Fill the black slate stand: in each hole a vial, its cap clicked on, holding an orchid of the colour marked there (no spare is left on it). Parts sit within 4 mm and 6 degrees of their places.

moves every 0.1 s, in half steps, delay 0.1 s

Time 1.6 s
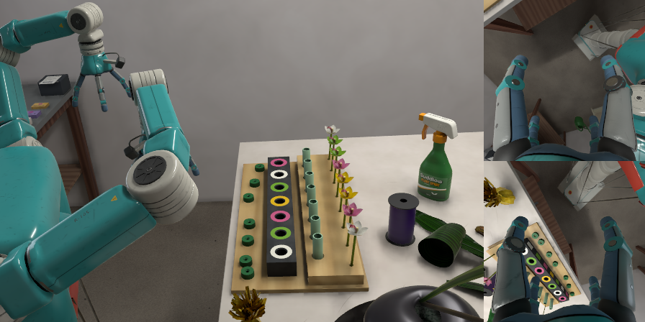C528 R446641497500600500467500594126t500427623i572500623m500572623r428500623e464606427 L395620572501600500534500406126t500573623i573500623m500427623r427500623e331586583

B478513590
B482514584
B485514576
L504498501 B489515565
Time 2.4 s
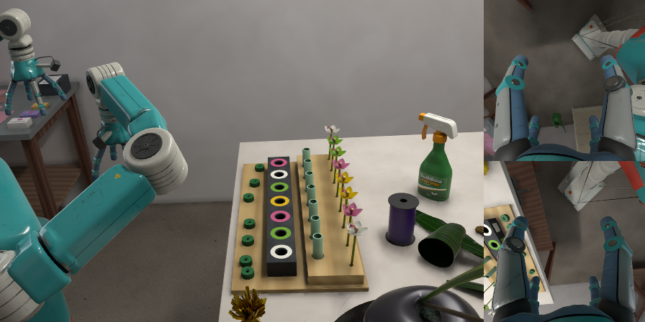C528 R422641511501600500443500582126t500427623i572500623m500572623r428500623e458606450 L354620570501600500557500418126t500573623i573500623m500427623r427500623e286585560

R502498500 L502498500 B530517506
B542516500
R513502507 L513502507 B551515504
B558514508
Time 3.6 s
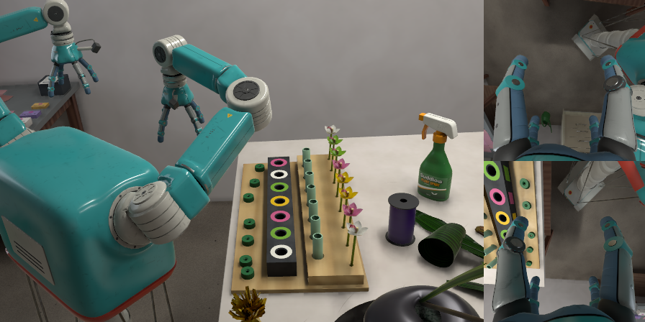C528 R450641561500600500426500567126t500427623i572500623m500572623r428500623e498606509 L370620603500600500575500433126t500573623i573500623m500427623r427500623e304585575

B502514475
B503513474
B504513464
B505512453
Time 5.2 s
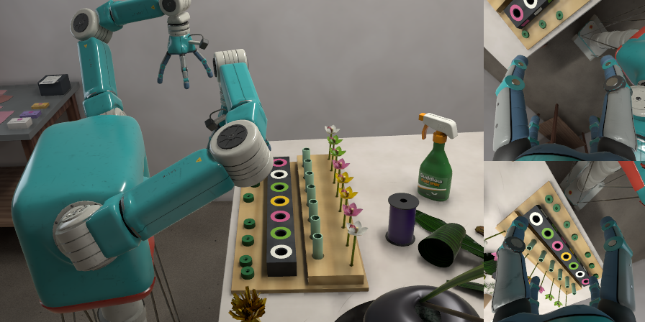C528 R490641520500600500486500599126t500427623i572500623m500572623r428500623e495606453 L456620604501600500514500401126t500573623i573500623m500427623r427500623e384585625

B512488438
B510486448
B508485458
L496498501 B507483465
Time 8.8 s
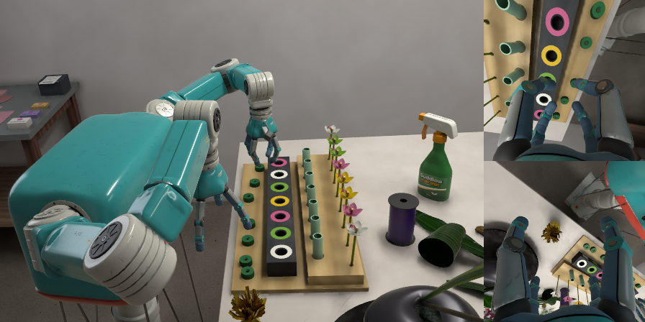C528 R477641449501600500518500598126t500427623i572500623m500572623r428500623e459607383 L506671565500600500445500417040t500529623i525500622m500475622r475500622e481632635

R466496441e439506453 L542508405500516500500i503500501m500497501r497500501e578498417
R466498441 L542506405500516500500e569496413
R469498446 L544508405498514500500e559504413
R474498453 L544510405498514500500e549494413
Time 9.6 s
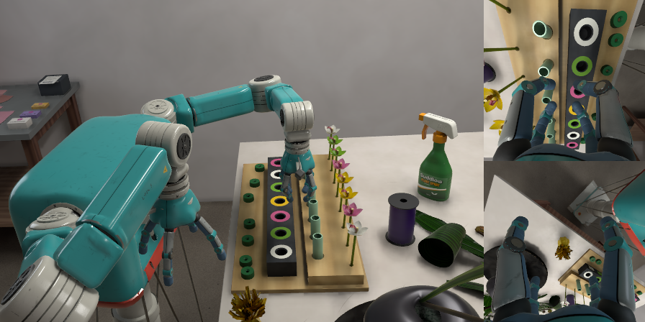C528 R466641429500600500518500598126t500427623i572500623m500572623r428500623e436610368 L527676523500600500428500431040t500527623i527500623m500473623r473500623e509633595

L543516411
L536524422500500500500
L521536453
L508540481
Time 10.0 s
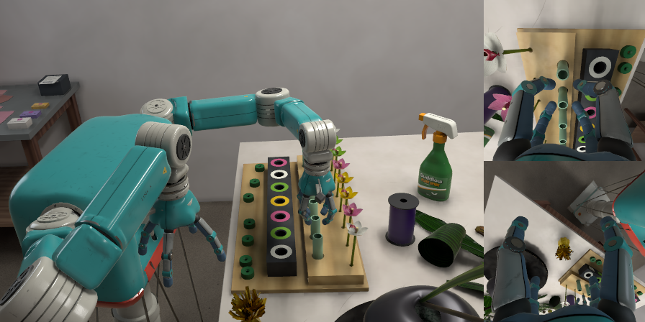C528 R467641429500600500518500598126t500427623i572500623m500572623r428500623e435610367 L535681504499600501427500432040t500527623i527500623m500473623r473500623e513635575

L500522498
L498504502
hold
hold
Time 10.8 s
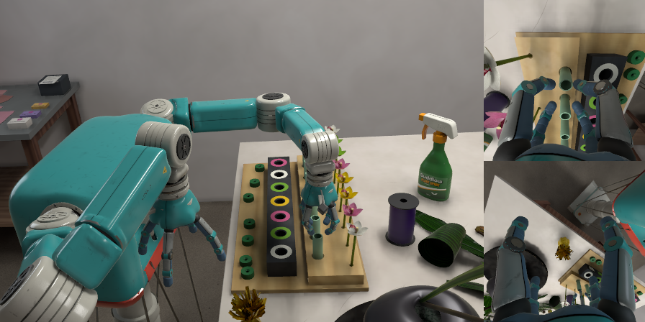C528 R466641429500600500518500598126t500427623i572500623m500572623r428500623e435610367 L536686503500600500427500432040t500527623i527500623m500473623r473500623e513638572

hold
hold
hold
L497526495t500495500i495500500m500505500r505500500
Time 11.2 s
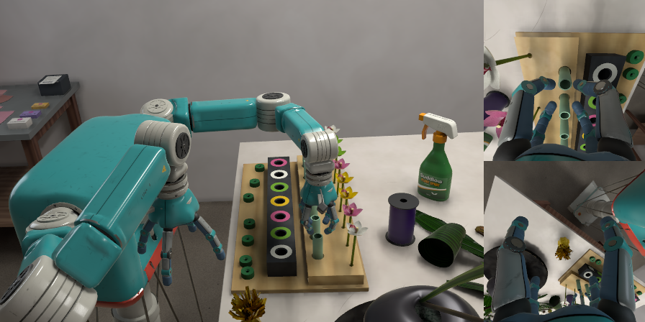C528 R466640429500600500518500598126t500427623i572500623m500572623r428500623e436610367 L536686504500600500427500432040t500527623i527500623m500473623r473500623e513638573

L496550491
L497546493t500495500i494500500m500506500r506500500
L498526498t500495500i494500500m500506500r506500500
L498512500t500495500i494500500m500506500r506500500
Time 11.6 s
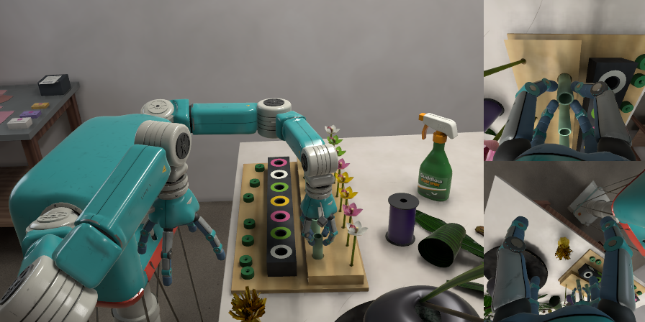C528 R466640429500600500518500598126t500427623i572500623m500572623r428500623e436610367 L535694502500600501427500432030t500522623i522500623m500478623r478500623e513642572

Lt500495500i494500500m500506500r506500500
Lt500495500i494500500m500506500r506500500
L498490502t500499499i497500499m500503499r503500499
L498466502t500495497i491500495m500509495r509500495
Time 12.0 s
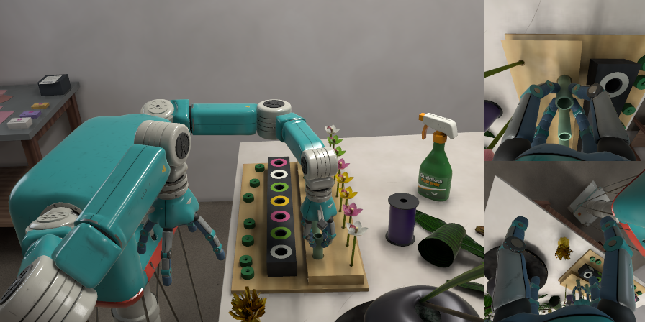C528 R466640429500600500518500598126t500427623i572500623m500572623r428500623e436610367 L535695502500600500427500432021t500517624i517500624m500483624r483500624e513643571

L496438501t500490495i485500492m500515492r515500492
L475428501t500488494i483500490m500517490r517500490
L448432503m500516491
L423458505
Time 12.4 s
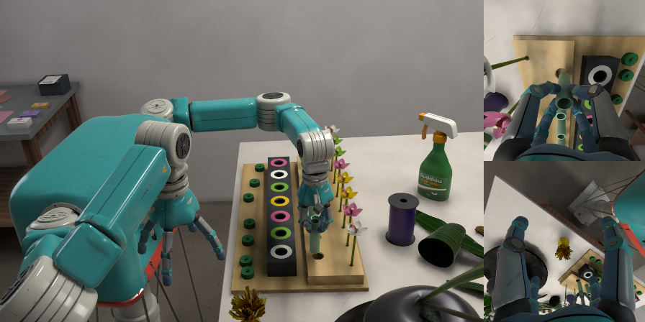C528 R466640429500600500518500598126t500427623i572500623m500572623r428500623e435610367 L532683502500600500427500432019t500516623i516500623m500484623r484500623e513637572

L408486506i484500492r516500492
L421504505
L444510504
L471508502
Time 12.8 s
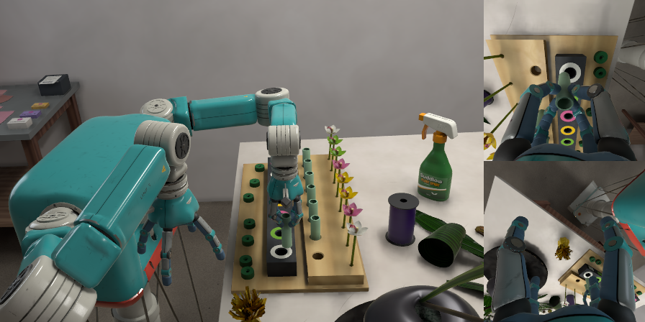C528 R466640429500600500518500598126t500427623i572500623m500572623r428500623e435610367 L515681503500600500427500432019t500516623i516500623m500484623r484500623e513635575

L490502500500502500500
L498498500
hold
hold
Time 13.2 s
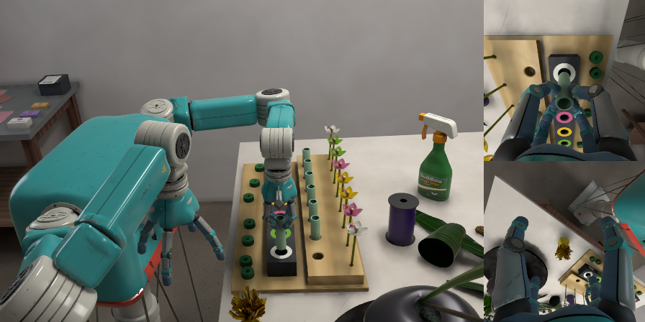C528 R466640429500600500519500598126t500427623i572500623m500572623r428500623e435610367 L513682503500600500427500432019t500516623i516500623m500484623r484500623e513636576

hold
L498508500
L498522498500500502500
L498540498
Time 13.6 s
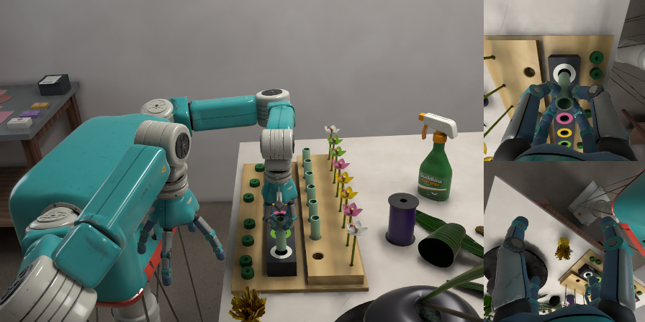C528 R466640429500600500519500598126t500427623i572500623m500572623r428500623e435610367 L513683503500600500426500432019t500516623i516500623m500484623r484500623e513636576

L498552498
L498544500
L498530502
L498512502
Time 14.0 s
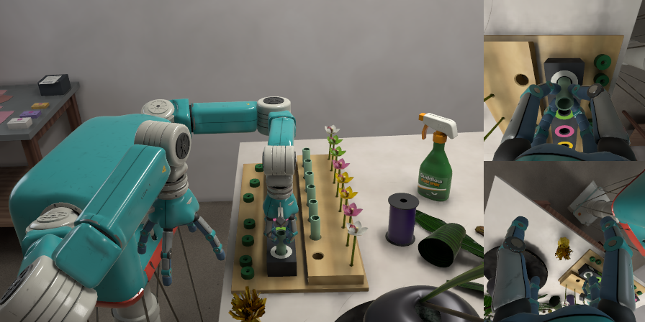C528 R466640429500600500519500598126t500427623i572500623m500572623r428500623e435610367 L513693503499600500426499432019t500516623i516500623m500484623r484500623e513642576

hold
hold
hold
Lt500494497i492500496m500508496r508500496
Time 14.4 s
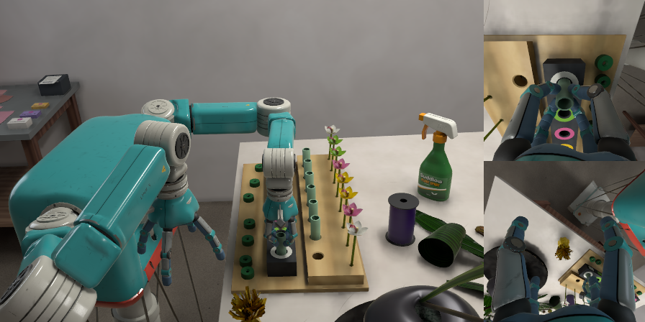C528 R466640429500600500519500598126t500427623i572500623m500572623r428500623e435610367 L513694503499600500426499432019t500516623i516500623m500484623r484500623e513643576

L498498500t500499500i499500500m500501500r501500500
Lt500502500i501500500m500499500r499500500
L498496500t500503500i503500500m500498500r497500500
L498494502t500504500i504500500m500497500r496500500
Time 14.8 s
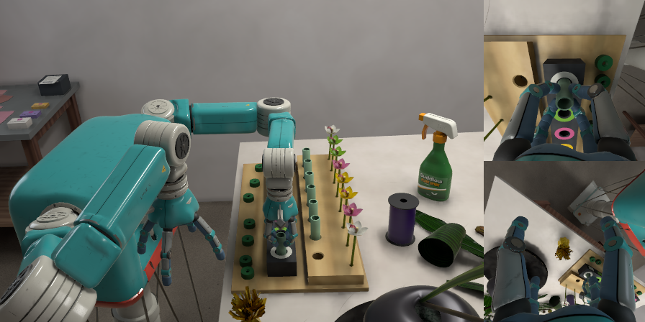C528 R466640429500600500519500598126t500427623i572500623m500572623r428500623e435610367 L513694503499600500426499432022t500518623i518500623m500482623r482500623e513643576

L498490502t500508500i508500500m500492500r492500500
L500476500m500492500
L502462502
L515452514i503500500r497500500
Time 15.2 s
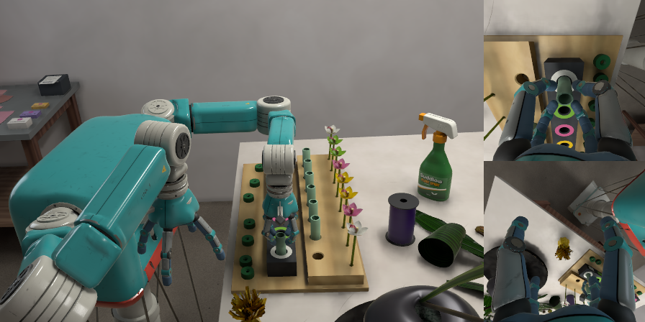C528 R466640429500600500519500598126t500427623i572500623m500572623r428500623e435610367 L513691503499600500426499432037t500526623i525500623m500476623r475500623e513642576

L533452528
R498498502 L553470545
L569488557
L574498562500498498500
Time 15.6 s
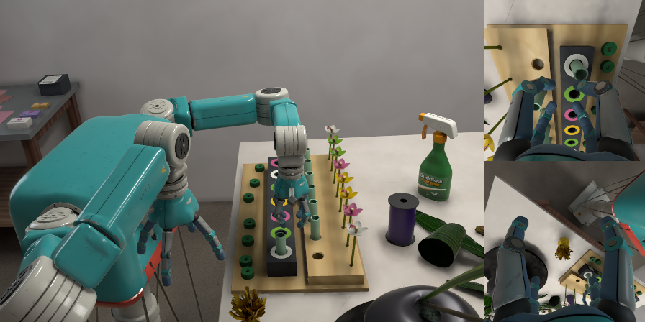C528 R466640429500600500519500598126t500427623i572500623m500572623r428500623e435610367 L522683510499600500427499432039t500527623i527500623m500474623r473500623e513637581

L567502556
L548512540
L529522525
L512516511
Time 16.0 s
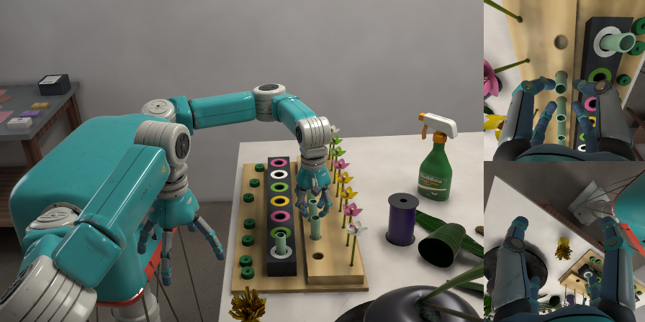C528 R466640429500600500519500598126t500427623i572500623m500572623r428500623e435610367 L535686521500600500427500432039t500527623i527500623m500474623r473500623e511638589

hold
L498498500
hold
L498500500t500496500i496500500m500504500r504500500
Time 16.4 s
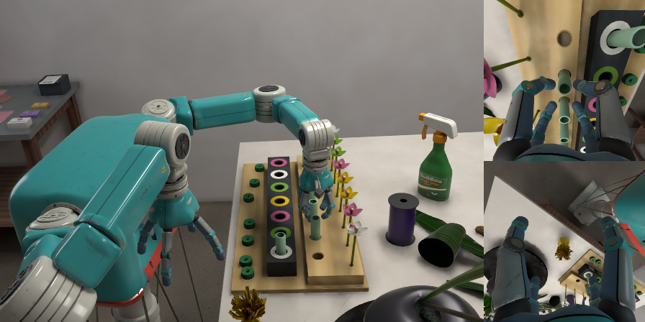C528 R466640429500600500519500598126t500427623i572500623m500572623r428500623e435610367 L536687521500600500427500432039t500527623i527500623m500474623r473500623e511639590

L496518499t500495500i495500500r505500500
L496536499t500495500i495500500m500505500r505500500
L498534500t500495500i495500500m500505500r505500500
L498522500t500495500i495500500m500505500r505500500
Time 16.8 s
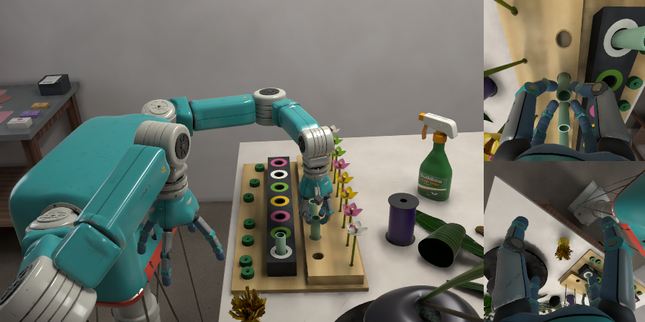C528 R466640429500600500519500598126t500427623i572500623m500572623r428500623e435610367 L536693521500600500427500432030t500521623i522500623m500478623r478500623e511641590

L498510500t500495500i495500500m500505500r505500500
L498502502t500495500i495500500m500505500r505500500
Lt500499500i494500500m500501500r506500500
L498492502t500498498i496500498m500504498r504500498
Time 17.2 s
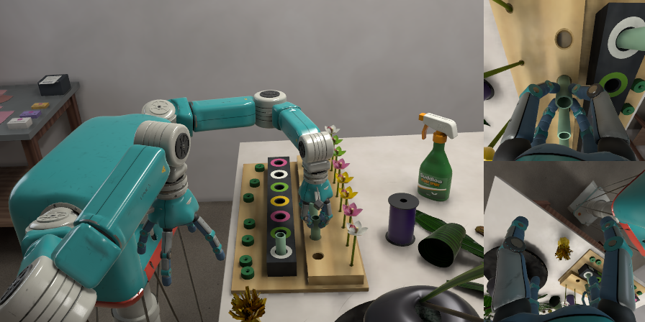C528 R466640429500600500519500598126t500427623i572500623m500572623r428500623e435610367 L536695521500600500427500432022t500517624i518500624m500481624r482500624e511643590

L498468502t500493496i490500495m500510495r510500495
L496440501t500489494i485500491m500516492r516500491
L475428501t500489495i483500491m500517492r517500491
L449432501m500516492
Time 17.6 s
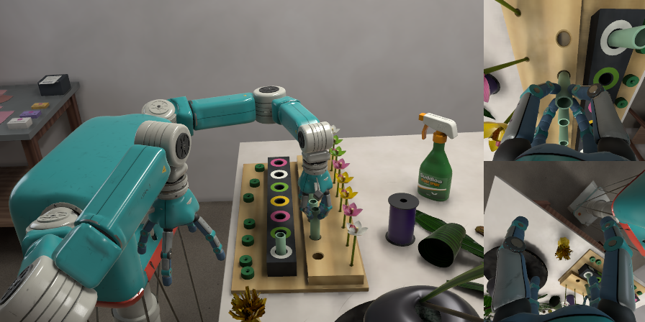C528 R466640429500600500519500598126t500427623i572500623m500572623r428500623e435610367 L535687521500600500427500432019t500516622i516500623m500483623r483500623e511640590

L423458505i484500492
L408486506
L421504505
L444510502
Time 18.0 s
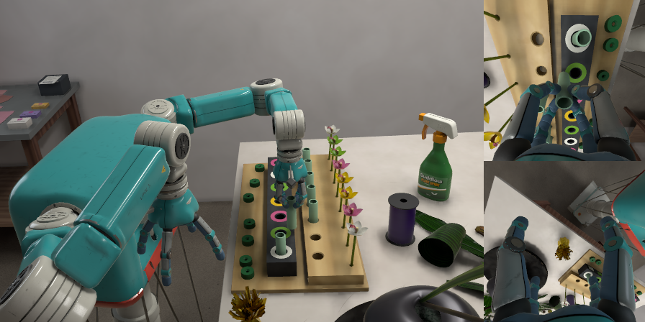C528 R466640429500600500519500598126t500427623i572500623m500572623r428500623e435610367 L519680522500600500427500432019t500516622i516500623m500483623r484500623e510635594

L471508502
hold
L498498500
hold
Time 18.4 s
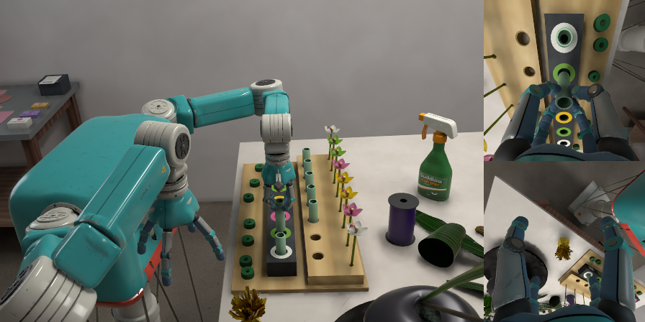C528 R466640429500600500519500598126t500427623i572500623m500572623r428500623e435610367 L513682522500600500427500432019t500516622i516500623m500483623r484500623e510636595

L498498500
L498506500
L498520498
L498538498
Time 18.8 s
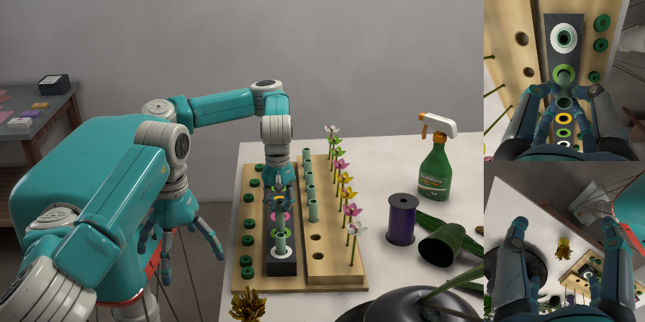C528 R466640429500600500519500598126t500427623i572500623m500572623r428500623e435610367 L513683522500600500427500432019t500516622i516500623m500483623r484500623e510636595

L498552500
L498544500
L498528502
L500512502
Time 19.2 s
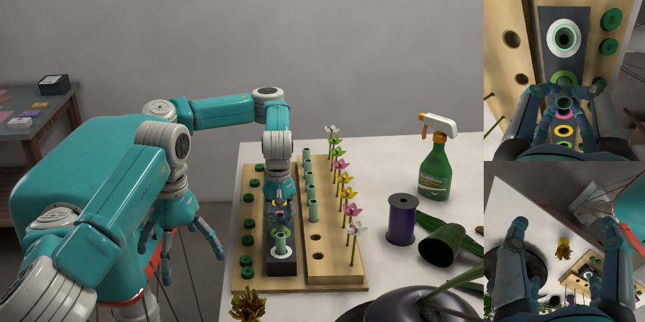C528 R466640429500600500519500598126t500427623i572500623m500572623r428500623e435610367 L513693522500600500427500432019t500516622i516500623m500483623r484500623e510642595

hold
hold
hold
Lt500492497i488500494m500512495r512500494
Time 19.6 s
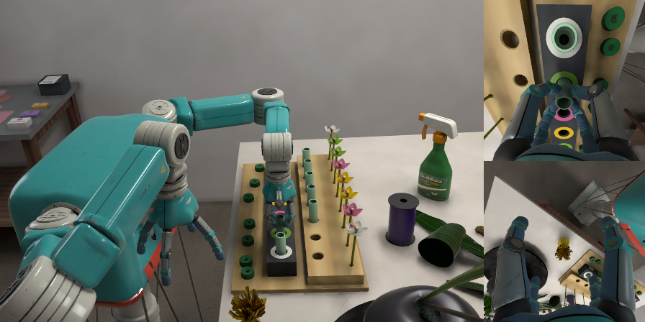C528 R466640429500600500519500598126t500427623i572500623m500572623r428500623e435610367 L513694522500600500427500432019t500516622i516500623m500483622r484500623e510643595

Lt500497499i496500498m500504498r504500498
L498498502t500501500i501500500m500499500r499500500
Lt500502500i502500500m500498500r498500500
L500496500t500503500i503500500m500497500r497500500
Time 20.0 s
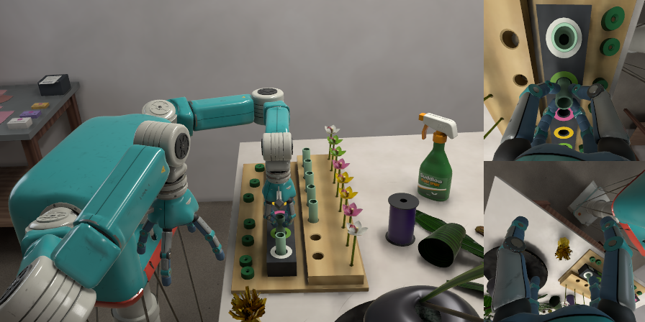C528 R466640429500600500519500598126t500427623i572500623m500572623r428500623e435610367 L513693522500600500427500432022t500517623i518500623m500482623r482500623e510643595

L500492500t500504500i504500500m500496500r496500500
L498476500t500508500i508500500m500492500r492500500
L501462504m500494500
L515452516500502500500
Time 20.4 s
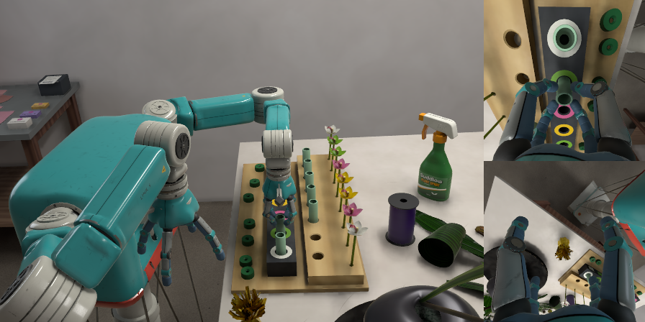C528 R466640429500600500519500598126t500427623i572500623m500572623r428500623e435610367 L513690522500600500427500432034t500523623i523500623m500476623r477500623e510642595

L535454528
L554470543t500501500
L567488556
L573498560
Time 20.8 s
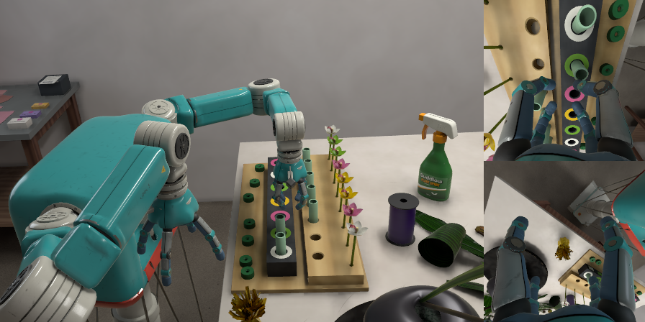C528 R466640429500600500519500598126t500427623i572500623m500572623r428500623e435610367 L523683529500600500426500432039t500526623i526500623m500474623r473500623e508637599

L568502554
L548512540
L527522525
L512516511
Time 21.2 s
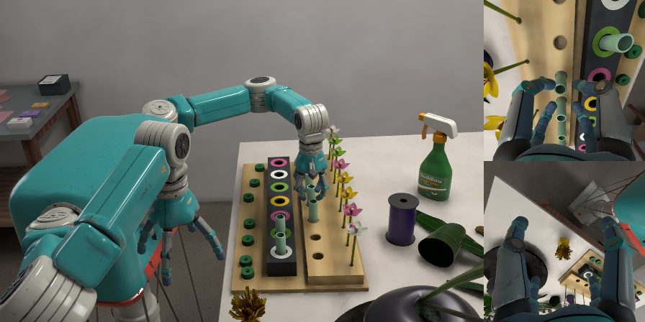C528 R466640429500600500519500598126t500427623i572500623m500572623r428500623e435610367 L536685540499600500426500432039t500527623i527500623m500474623r473500623e506637605

hold
L498498500
hold
L498500500t500496500i496500500m500503500r504500500
L498518500t500495500i495500500m500504500r505500500
L498536500r505500500
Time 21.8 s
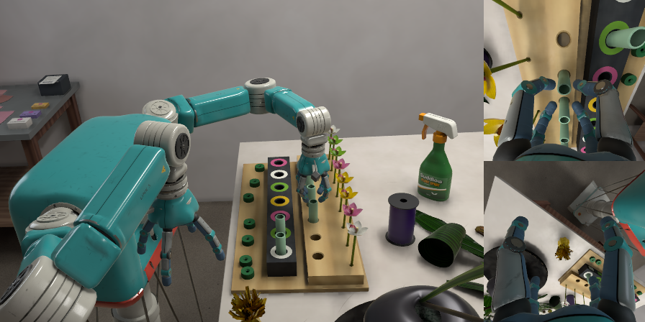C528 R466640429500600500519500598126t500427623i572500623m500572623r428500623e435610367 L537687540500600500426500432038t500526623i526500623m500474623r474500623e505639606

L498536502t500495500i495500500m500504500r505500500
L498524502t500495500i495500500m500504500r505500500
L498510500t500495500i495500500m500504500r505500500
Lt500495500i495500500m500504500r505500500
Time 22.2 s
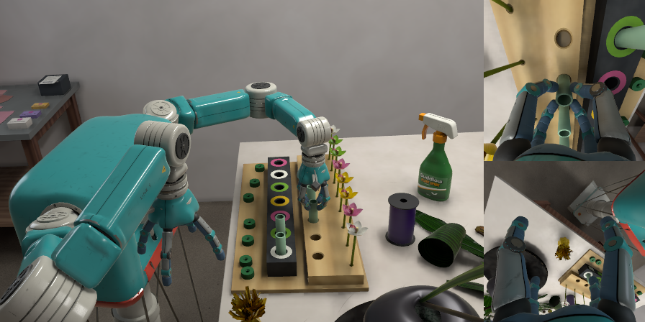C528 R466640429500600500519500598126t500427623i572500623m500572623r428500623e435610367 L537695541500600500426500432027t500519623i520500623m500479623r480500623e505642606

Lt500495500i495500500m500504500r505500500
L498492500t500501500i499500500m500502500r501500500
L498466500t500496498i493500497m500506498r507500497
L494440501t500492495i487500493m500512494r513500493
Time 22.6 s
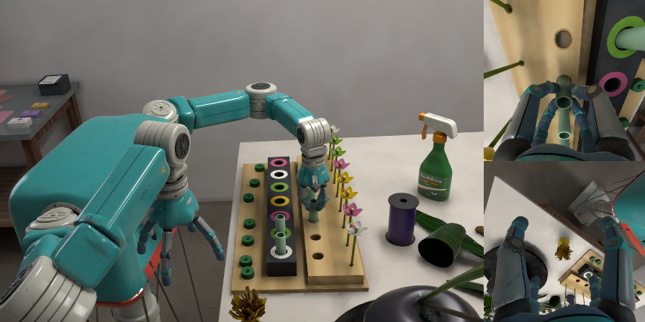C528 R466640429500600500519500598126t500427623i572500623m500572623r428500623e435610367 L537695540500600500426500432022t500516624i518500624m500481623r482500624e505642606

L475428502t500488493i483500490m500516491r517500490
L450434503t500489494m500515492
L423458503t500490495i484500492r516500492
L408486506
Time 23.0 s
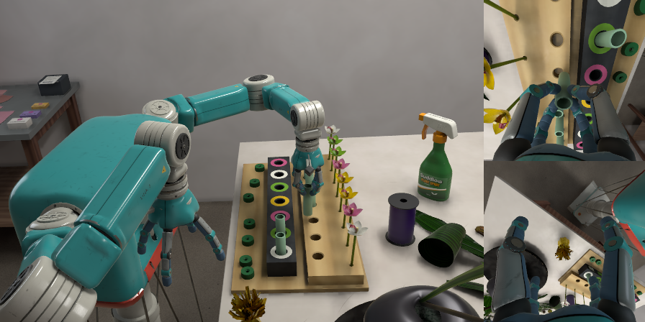C528 R466640429500600500519500598126t500427623i572500623m500572623r428500623e435610367 L531681541500600500426500432019t500515622i516500623m500483622r484500623e504636608

L421504505
L444510504
L471506502
hold
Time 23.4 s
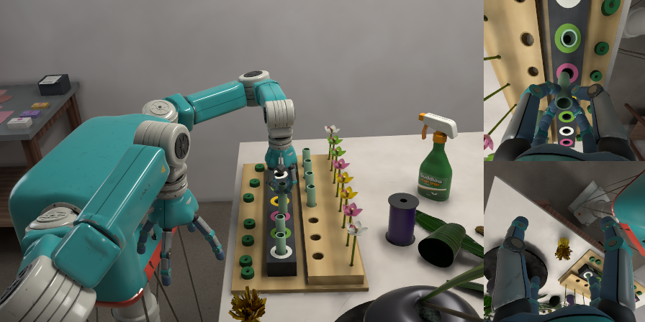C528 R466640429500600500519500598126t500427623i572500623m500572623r428500623e435610367 L515681541500600500426500432019t500515622i516500623m500483622r484500623e502635613

L498498500
hold
L498500500
L498508498500500498500
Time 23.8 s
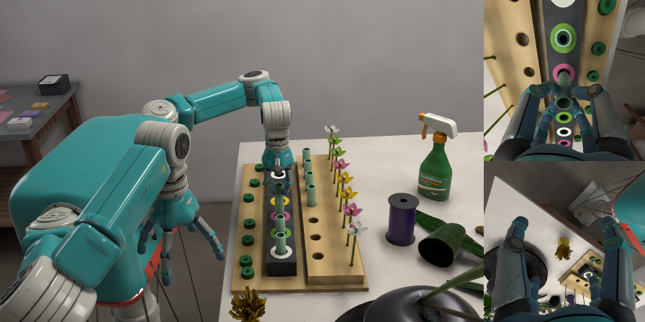C528 R466640429500600500519500598126t500427623i572500623m500572623r428500623e435610367 L514681541500600500426500432019t500515622i516500623m500483622r484500623e501635613

L498522498503500497500
L498540500
L500552500
L500544502
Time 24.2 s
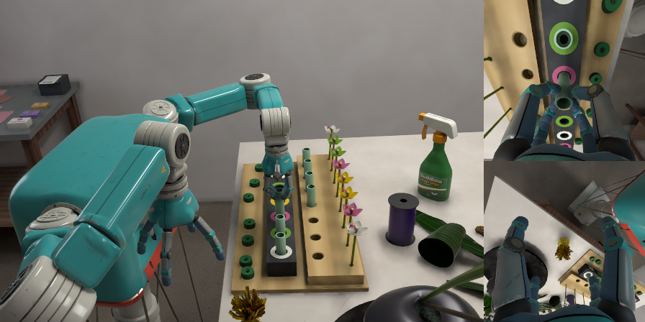C528 R466640429500600500519500598126t500427623i572500623m500572623r428500623e435610367 L514687541501600501426502432019t500515622i516500623m500483622r484500623e502638612

L498530502
hold
L498502500
hold
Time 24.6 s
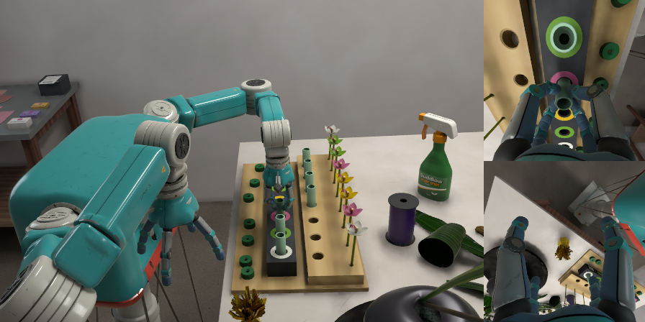C528 R466640429500600500519500598126t500427623i572500623m500572623r428500623e435610367 L514694541501600501426502432019t500515622i516500623m500483622r484500623e502642613

hold
Lt500493497i488500494m500511495r512500494
L498500500t500497499i496500498m500504498r504500498
Lt500501500i501500500m500499500r499500500
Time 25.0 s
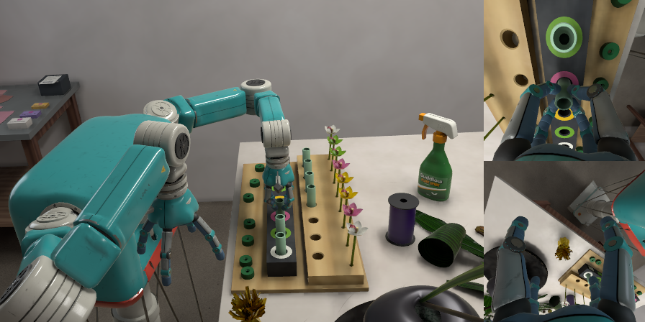C528 R466640429500600500519500598126t500427623i572500623m500572623r428500623e435610367 L514694541501600501426502432019t500515622i516500623m500483622r484500623e502642613

L498498500t500502500i502500500m500498500r498500500
L498496502t500503500i503500500m500497500r497500500
L500492502t500504500i504500500m500496500r496500500
L500478500t500508500i508500500m500492500r492500500
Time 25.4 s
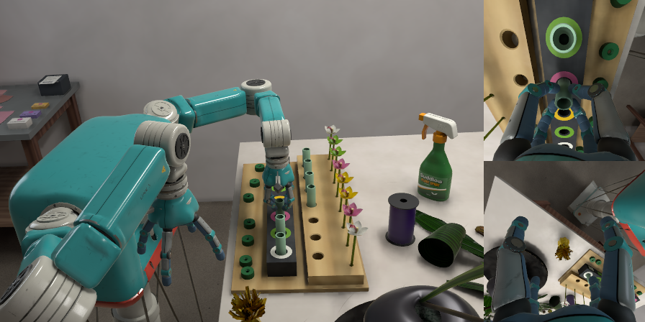C528 R466640429500600500519500598126t500427623i572500623m500572623r428500623e435610367 L514694541501600501426502432024t500518623i519500623m500480622r481500623e502642613

L502462502t500507500m500495500
L515452514t500505500
L533452528498500502500m500498500e488470518
L553470545e482478525
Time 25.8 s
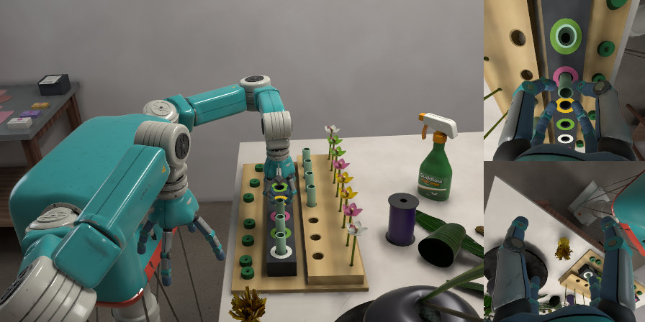C528 R466640429500600500519500598126t500427623i572500623m500572623r428500623e435610367 L516687542501600501426502432037t500525623i526500623m500475622r474500623e501638613

L569488557t500501500e479488530
L573498560
L568498554
L550512540
